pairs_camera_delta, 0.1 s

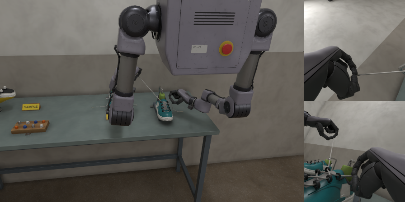R 112 -12 1393, -78 30 56, -27 -95 14, 0, tips 14 41 108, 21 51 109, 5 45 63, -12 43 55, -28 40 51. L -86 -156 1352, 18 11 98, -44 90 -2, 0, tips 16 -38 108, 21 -50 109, 5 -45 63, -12 -43 56, -28 -40 51. Base. Camera 1496, 3 -90 -43

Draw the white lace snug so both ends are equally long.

R: position x=+0 y=+0 z=+1 rotation rx=+0.2 ry=+0.0 rz=+0.1 thumb thumb_x=+3 thumb_y=+9 thumb_z=-5 index index_x=-1 index_y=-8 index_z=-6 middle middle_x=+0 middle_y=+0 middle_z=+1 ring ring_x=+0 ring_y=+0 ring_z=+0 little little_x=+0 little_y=+0 little_z=+0 | L: position x=+0 y=-1 z=+1 thumb thumb_x=+3 thumb_y=-7 thumb_z=-3 index index_x=-1 index_y=+10 index_z=-7 middle middle_x=+0 middle_y=+0 middle_z=+0 ring ring_x=+0 ring_y=+0 ring_z=+0 little little_x=+0 little_y=+0 little_z=+0 | base forward=+0 left=+0 turn_left=+0.0
